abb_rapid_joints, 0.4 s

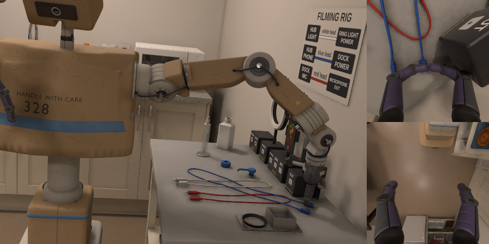R joints 149 -2 -127 75 -73 65 67, 391 -120 297, 0 0 -100, 0 100 0, 126, tips 0 -74 146, 0 74 147. L joints -29 114 -35 65 -41 36 49, 141 768 11, -17 11 -98, -82 54 20, 1, tips 0 9 130, 0 -8 130. Torso joints 494. Base. Camera 1208 183 533, -95 15 -26, 12 99 11
T_ROB_R: MoveAbsJ [148.6,-2.2,-127.4,74.9,-73.3,64.7,66.6], vmax, fine, tool0;
T_ROB_R: g_MoveTo 126.1;
T_ROB_R: Set_thumb [0.0,-74.4,146.1];
T_ROB_R: Set_index [0.0,73.6,146.7];
T_ROB_L: MoveAbsJ [-29.0,113.5,-35.0,65.1,-40.8,35.6,49.0], vmax, fine, tool0;
T_ROB_L: g_MoveTo 0.5;
T_ROB_L: Set_thumb [0.0,9.3,129.9];
T_ROB_L: Set_index [0.0,-7.9,130.3];
Set_torso [493.6];
Set_base [0.0,0.0,0.0];

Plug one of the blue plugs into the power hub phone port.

T_ROB_L: MoveAbsJ [-23.2,111.1,-38.4,62.8,-39.2,39.3,46.5], vmax, fine, tool0;
T_ROB_L: g_MoveTo 0.1;
T_ROB_L: Set_thumb [0.0,5.5,128.4];
T_ROB_L: Set_index [0.0,-3.1,128.6];
